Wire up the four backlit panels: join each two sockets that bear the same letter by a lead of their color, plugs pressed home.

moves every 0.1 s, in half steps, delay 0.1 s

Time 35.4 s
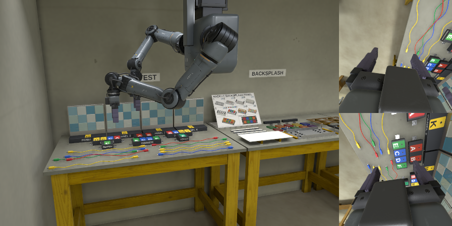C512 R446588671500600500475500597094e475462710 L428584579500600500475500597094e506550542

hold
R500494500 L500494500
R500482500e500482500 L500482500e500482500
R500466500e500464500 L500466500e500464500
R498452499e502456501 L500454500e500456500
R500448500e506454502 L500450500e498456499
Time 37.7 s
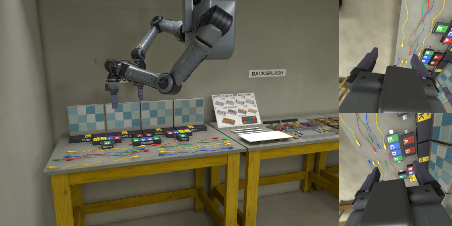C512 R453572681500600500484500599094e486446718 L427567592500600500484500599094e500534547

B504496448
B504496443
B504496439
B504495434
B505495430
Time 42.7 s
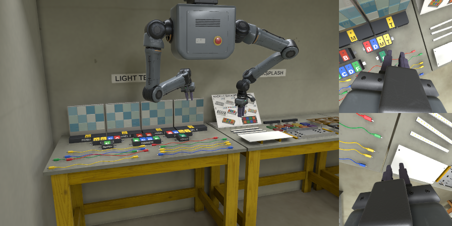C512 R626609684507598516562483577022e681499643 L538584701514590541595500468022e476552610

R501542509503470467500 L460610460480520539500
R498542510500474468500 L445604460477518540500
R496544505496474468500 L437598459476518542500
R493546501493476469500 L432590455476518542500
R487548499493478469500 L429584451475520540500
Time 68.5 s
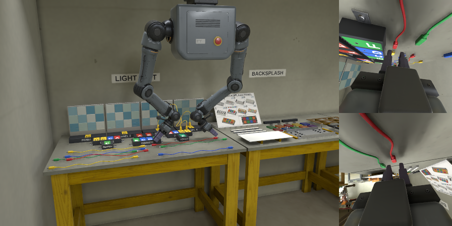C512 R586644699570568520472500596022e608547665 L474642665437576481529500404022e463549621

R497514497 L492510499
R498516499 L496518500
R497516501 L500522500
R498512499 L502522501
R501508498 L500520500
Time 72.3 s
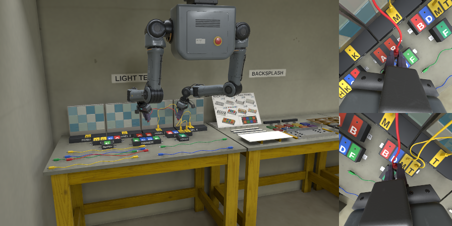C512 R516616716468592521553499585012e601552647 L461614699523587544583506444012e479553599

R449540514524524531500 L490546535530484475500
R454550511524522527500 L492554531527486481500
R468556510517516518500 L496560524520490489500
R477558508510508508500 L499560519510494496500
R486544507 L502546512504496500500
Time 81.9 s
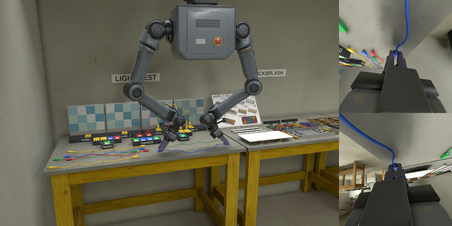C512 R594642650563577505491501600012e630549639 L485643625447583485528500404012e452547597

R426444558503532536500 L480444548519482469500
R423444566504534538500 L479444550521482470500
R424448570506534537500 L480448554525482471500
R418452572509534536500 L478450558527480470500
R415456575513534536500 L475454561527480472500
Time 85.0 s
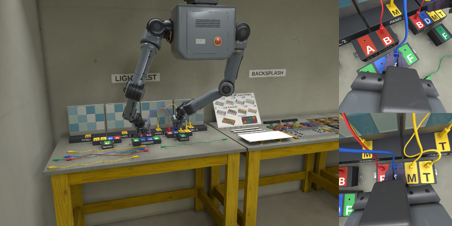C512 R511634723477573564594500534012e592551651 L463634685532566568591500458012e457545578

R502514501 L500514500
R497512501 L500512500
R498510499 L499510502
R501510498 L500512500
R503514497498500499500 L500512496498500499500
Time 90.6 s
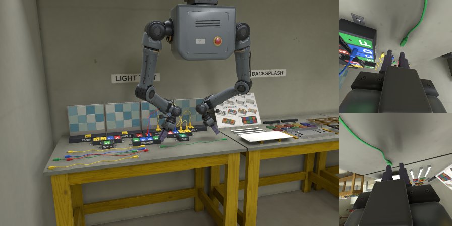C512 R593641694561579509486499599022e621548657 L486641659445581479537500407022e469551617

R547518480504474474500 L513518484490514524500
R530514484503482482500 L507512488493510517500
R519508491502490490500 L505508493496506509500
R510504496 L503504497498502506500
hold
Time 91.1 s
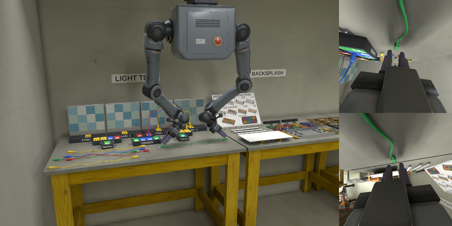C512 R601644691570568521471500596022e622546661 L488644657432571479529500404022e476551624

R500500500500500500500
hold
hold
R498500499
R496502498 L498502499
R497508497 L498508499
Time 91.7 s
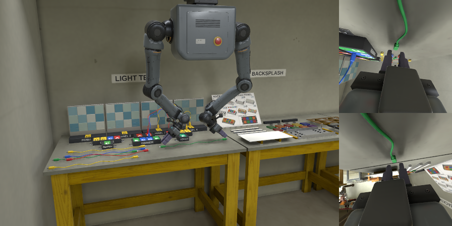C512 R601644691570568521471500596022e622546661 L489644657432570479529500404022e477551624

R498514499 L499514502501502498500
R500516500 L501516503
R498516499 L500516500500500500500
R498514499 L500514500
R500510500 L500510500
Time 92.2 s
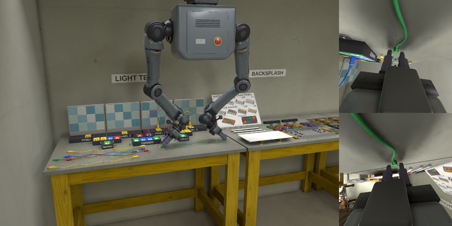C512 R601648691570568521471500596022e618547663 L488648657432571479529500404022e478550627

hold
L500502500
R500500500500500500478 L500500500500500500478
L500500500
hold
hold
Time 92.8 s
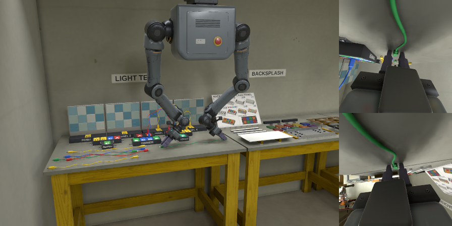C512 R601649691570568521471500596022e618547663 L488649656432571479529500404022e478550628

hold
hold
hold
hold
R494494500498502504500 L499494502502496496500
R487488499497504507500 L500488504503492493500
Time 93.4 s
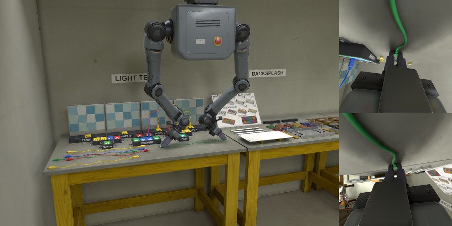C512 R601649691570568521471500596012e619547663 L488649657433571479529500404012e478550627

R478476502497508514500 L497480507505486487500
R469464502494512519500 L495470513508480482500
R455454505493516527500 L492458518511474474500
R443446507495520533500 L490452524515468469500
R438444509496522535500 L487450527517464470500
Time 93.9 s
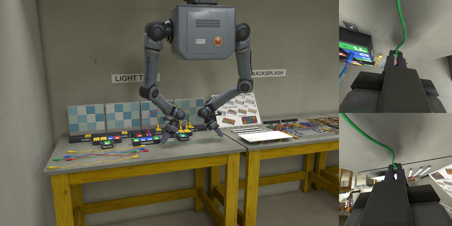C512 R591639691557582510482500598012e625548653 L487640660452584475547500412012e470552613

R433446509496520535500 L487450527520464472500
R429448510498520536500 L486452529523464471500
R427452509500522537500 L484456528525464471500
R429456510500522537500 L486460529528464475500
R429460510502522538500 L486464529529464477500
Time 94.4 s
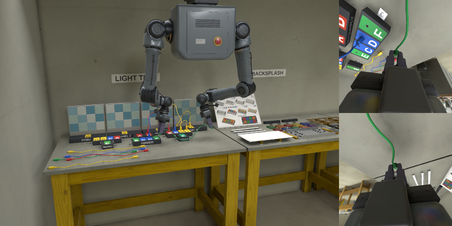C512 R574626694529596500501500600012e618552638 L484628667483597481572499431012e474553599

R429464510504522536500 L486468529530464480500
R431470510506522537500 L487472527532464481500
R431476510508520538500 L487478527533464483500e473490454
R432482509509520536500e500500489 L488482525534464486500e448484448
R433488509512522535500e523500497 L489486526536464487500e436478439
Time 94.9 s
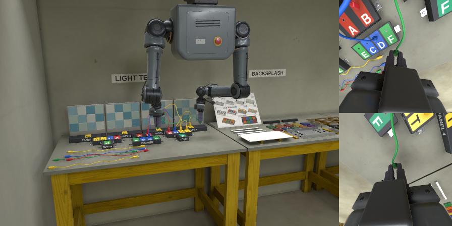C512 R555617696494600501522500598012e607553627 L480620675504600509592500460012e476552587

R439494507512522535500e543498496 L492494525537464489500e440472436
R442502504513520536500e552494495 L493502521538464492500
R443508507515520537500e551492493 L493506521539464494500
R448516507516522535500 L494514519539462499500
R455526505519522534500 L496522516539462501500
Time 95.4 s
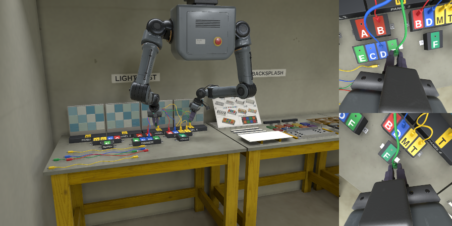C512 R536616699460590519543500590012e618552625 L477619683502588548600499497012e464544570

R460536503519520532500 L495532513535466504500
R464546504517518527500 L497540514532468507500
R471556508514514519500 L497548512521478507500
R478558506509508510500 L500550511511488505500
R485546505 L498540510506494502500
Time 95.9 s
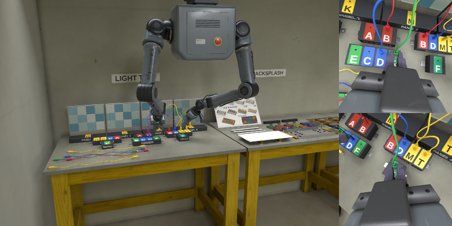C512 R526626700445575537556500583012e617552621 L476627686484572567597500523012e473546570

R493530501 L500528506
R498516499 L501514503
hold
R500500500
hold
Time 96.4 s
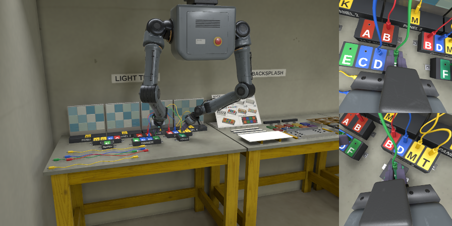C512 R524634701445573539557500582012e613553623 L475634688482570569597500526012e476548574

R501502498 L501502498
R500506500501500503500 L501508498498500499500
R500512500 L501514498
R500514500 L500514500
R498512499 L500512500
R498512499 L500512500
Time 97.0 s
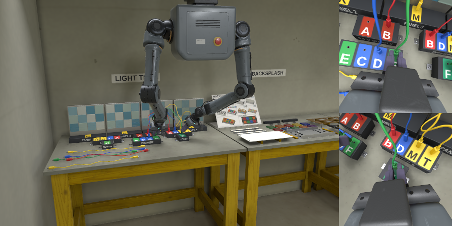C512 R524636701444573539557500582012e612553624 L476637687482571568597500526012e476549575

R501512498 L502510501
R503510499 L500510500
R503512497498500499500 L502514496498500499500
R506520496497500497500 L503520493496500500500
R508524492 L502522490494500500500
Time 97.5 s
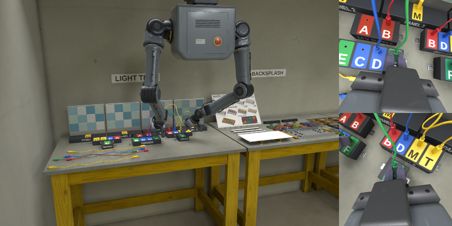C512 R524639701443572539557500582012e612553625 L475639688482570569597500526012e477549577

R510526491496500494500 L503528488
R510526491 L503528486493500497500
R513528490 L503528486
R510528491
R509520493494500493500 L503522488492500499500
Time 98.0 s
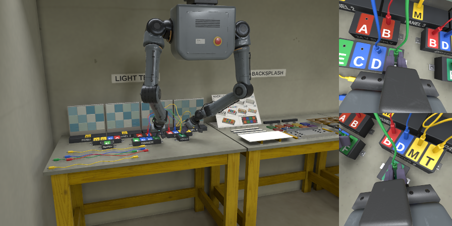C512 R524640701442571540557500582012e611553625 L476640688482570569597500526012e477549577

R507514494496500494500 L501514492494500500500
R503506497497500497500 L502506494496500500500
R503498499 L501500498
R501498498499502497500 L501498498498500499500
hold
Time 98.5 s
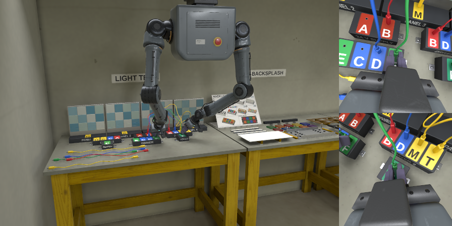C512 R524640701443572539557500582012e611553626 L475640688482571568597500526012e477550577

R503498499500500500500
hold
hold
R501500498 L501500498
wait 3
R500500500
hold
L500500500
hold
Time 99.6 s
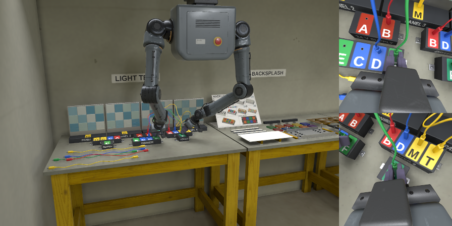C512 R524640701444572540558500582012e611553626 L475640688482571568597500526012e477549577

R500500500500500500510 L500500500500500500510
hold
hold
hold
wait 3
R503494497 L500494496
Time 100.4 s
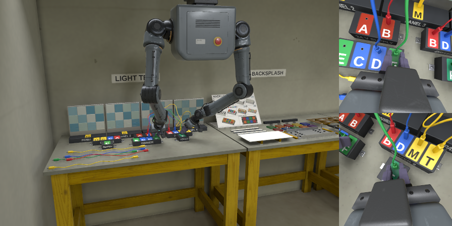C512 R524640701444572540558500582022e611553626 L476640688482571568597500526022e477549577

R509484493 L503484488498500499500
R517474485495498496500 L502476479492502499500
R523466477491498490500 L499466471486504497500
R525466476489494485500 L492464466478510495500
R523470471482488480500 L487468464469518496500
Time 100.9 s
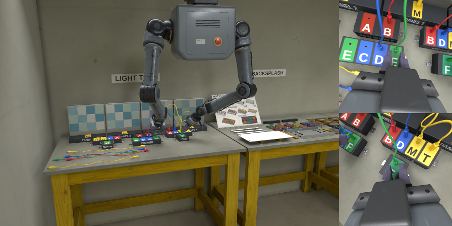C512 R528633697447577536556501583022e617552621 L476633683485576563597500524022e473546570

R524474473479484478500 L483474467465526496500
R523480471477480477500 L483480467462534497500
R524486467475478477500 L481484462461536499500
R523490466475478477500 L477488460462536502500
R523494464477478477500 L476494460463538506500
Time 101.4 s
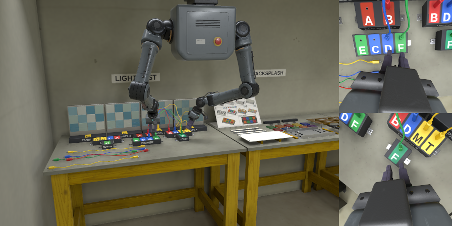C512 R535627688461592510542508590022e617552624 L471627672500594535600502495022e461544570

R522498462478478476500 L474498459464538509500
R521502459478480474500 L474500457463538511500
R520504456481482473500 L473504456465538512500
R522508453485482472500 L473508456466538514500
R522510453489482469500 L473510454465538516500
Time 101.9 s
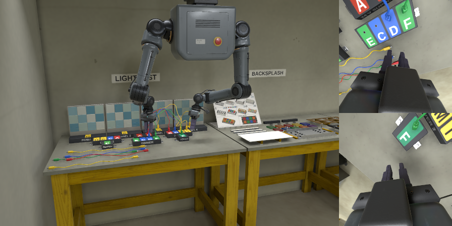C512 R541627678482598489529516594022e606553624 L465627662498600506593504463022e463547577

R522512451491482468500 L474512453466536519500
R520512452495482470500 L472516452467536521500
R521516450500482470500 L473518450469538522500
R522516451503480467500 L475518451473536524500
R523518449505480467500 L473520450474536526500
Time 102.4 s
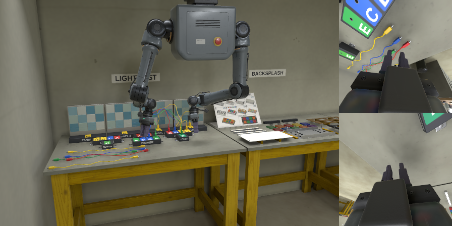C512 R547630665513598483517514597022e605553626 L457630648477595480572503431022e460548584

R521520450508480469500 L472520447475536529500
R523522449508480469500 L475522451477536529500
R522522451508478469500 L476524449479536530500
R522522453508478469500 L476522449483536530500
R520522456508480471500 L477522450487534531500
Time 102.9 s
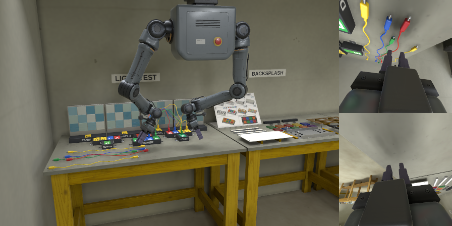C512 R554637650548588499497503600022e604554635 L449637633441576474540501409022e443543594

R518518462506484474500 L481522456490530530500
R517514470504486480500 L486518466492526525500
R510512480502490486500 L490512477494518515500
R507508488501496492500 L493508484496510509500
R502502494500498496500 L499504493498506504500
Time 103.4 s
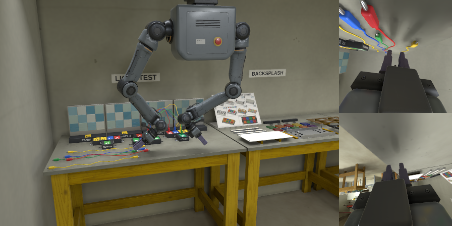C512 R558641642563577510485500599022e598554636 L445641624421559485518500402022e443543602

L503502497
R498500499 L501500498500500500500
hold
hold
hold
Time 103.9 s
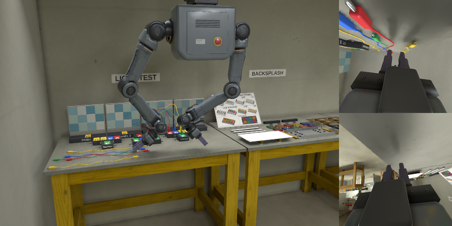C512 R559641641565576510484500599022e597553636 L444641623419557487516500401022e443544603

hold
B500505501
B500514502
B501524504
B501532506
B502540507
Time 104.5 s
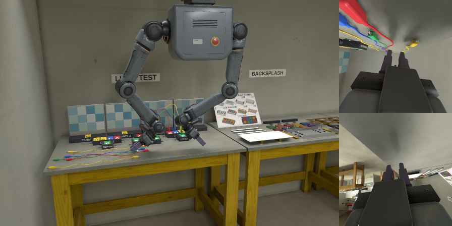C512 R551641640565576511483500599022e587553635 L437642620419558486517500401022e434544600

B502547508
B502554509
B501559510
B501563511
B502565512
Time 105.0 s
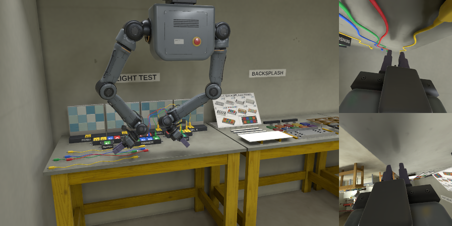C512 R522641633564576513480500598022e557553629 L408641610420557483520500402022e405544589

B502567512
B502568512
B502567512
B502565511
B502561510
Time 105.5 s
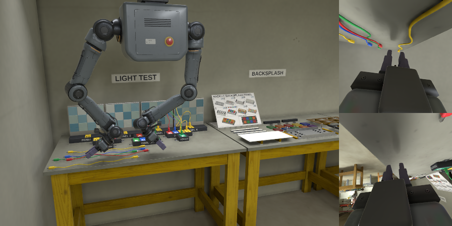C512 R484641624563576516475500597022e519553621 L372641595421557480525500403022e370544574

B502557510
B501551509
B501545508
B501537507
B501529505
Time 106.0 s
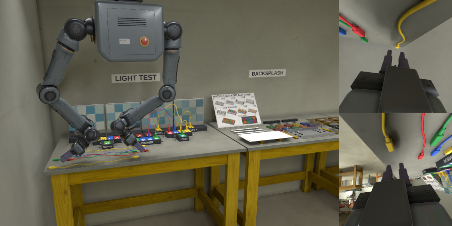C512 R455641615563576518472500596022e492553614 L344641582421557477528500404022e344544562

B501521503
B501512502
hold
hold
hold
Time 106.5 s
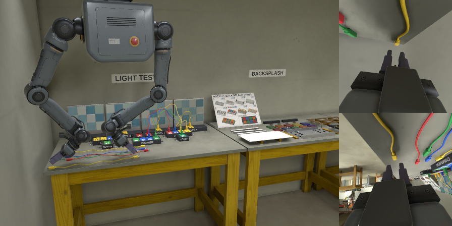C512 R447641612563576519471500596022e486553612 L336641578422557476529500404022e338544559

hold
hold
hold
L498500499
R500502500 L494500498
R498510499 L490502498
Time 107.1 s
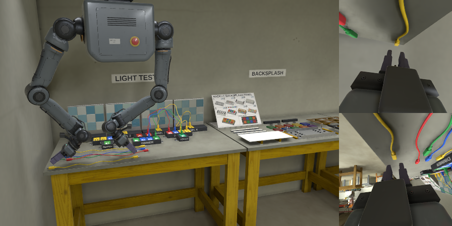C512 R448641612563576519471500596022e486553613 L337641578422558476529500404022e338543559

R498518499 L490506498500498500500
R499524502 L494516500
R501528503 L499524502
R502524501 L501526503
R498518499 L501522498
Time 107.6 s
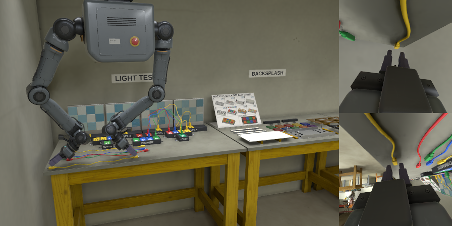C512 R448647613563575519471500596022e481553615 L335646578422557475530500405022e339544564

R498512499 L501516498
R500506500 L500510500
R500502500
hold
hold
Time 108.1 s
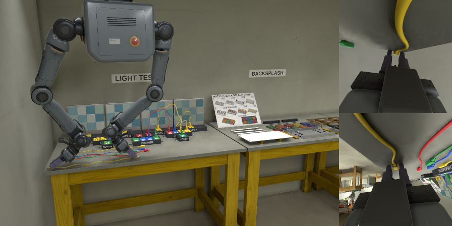C512 R448649612563576519471500596022e480553616 L335649578422557475530500405022e341545566

R500500500500500500478 L500500500500500500478
R500500500
hold
hold
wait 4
R495494502498502504500 L502494505502496496500
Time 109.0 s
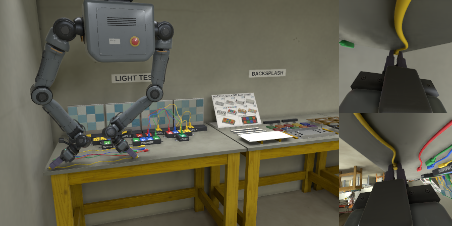C512 R448649612563576519471500596012e480553616 L335649578422557475530500405012e341545566

R488484508498504510500 L505486515503492493500
R477472519496508516500 L506474533504488484500
R467460528495512522500 L511462552507482477500
R454452537497512529500 L510454569512476475500
R447450545498512532500 L512452581515474474500
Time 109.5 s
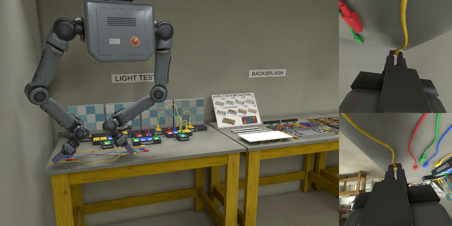C512 R441642617552585512478500598012e490554616 L337642587435569470541499409012e338543557

R442448552497514533500 L513450594517474470500
R437446558499516534500 L509450603519472469500
R432448565502516538500 L508450612522470472500
R428452570504516538500 L508452618524468473500
R426454574504516538500 L509456625527468472500
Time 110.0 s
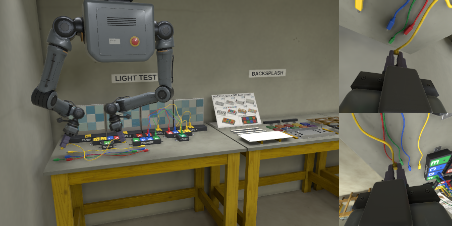C512 R424627633522597506493495600012e495553617 L341628615466589471564500423012e358551557

R424458575504518538500 L508460627528468475500
R423464577503518540500 L510466629530468475500
R422468580503518540500 L511472632531468476500
R423474581505518541500e501490556 L510476634535468478500e490490572
R424482579504518543500e505488561 L509482631536468480500
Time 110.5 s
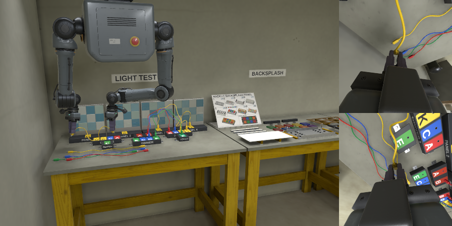C512 R402617654486599508512494599012e493552628 L343619651496600492584500446012e366552579

R427492578504518543500 L508490627538466481500
R431498573504518543500 L509498620539466484500
R436508567506518544500 L508508612542466487500
R440518562509518542500 L509516603543466490500
R447532554511516541500 L508528590542466491500
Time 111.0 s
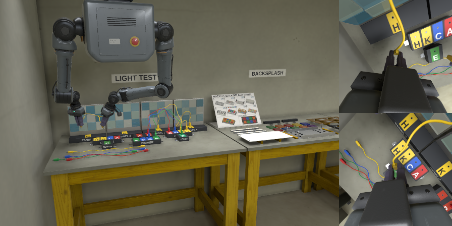C512 R382616675450585518531498595012e492550637 L346618685508595530597500476012e359549586

R452542549513516538500 L506540580541468495500
R462554540511514531500 L506550565533474498500
R471562529509510519500 L504558549522482500500
R480558518505506509500 L502554533513490501500
R488544508 L500540515
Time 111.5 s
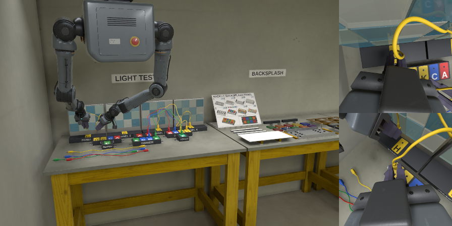C512 R371629686432566532542500591012e479549636 L347630704501582557600499499012e362547593

R496526500500500500500 L498524504
hold
hold
R502502501 L501502498
hold
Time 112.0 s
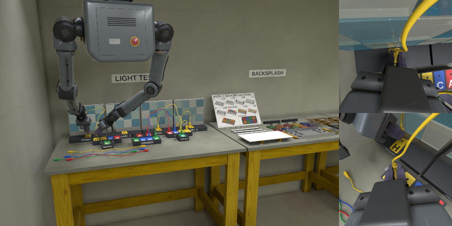C512 R370633687432565532543500590012e476548637 L347634705500582558600500500012e362546596

R500500500
hold
R498504499 L500504500
R499510497 L500508500
R499512497 L500512500
R501512498 L500514500
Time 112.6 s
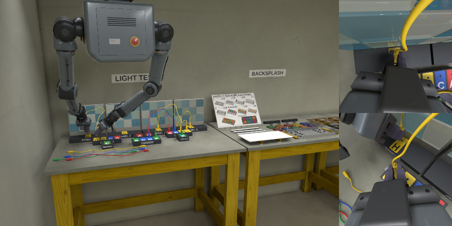C512 R370635686432566532543500590012e475548637 L347635705500582558600500500012e362546597

R500512500 L500514500
R500512500 L500510500
R500512500 L500510500
R503512499501500498500 L501512498497500501500
R505516498499500497500 L502516494496500500500
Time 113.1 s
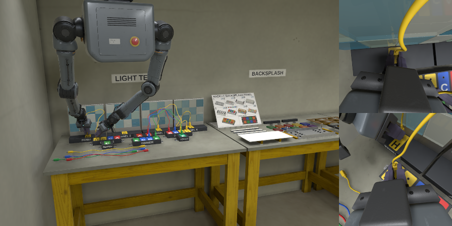C512 R370638686431565532543500590012e472547637 L347638706500582558600500500012e362544600

R506520496498500495500 L501522492
R509526495 L500526489496500500500
R511532494498500495500 L502532486494500500500
R511528494496500494500 L502532486
hold
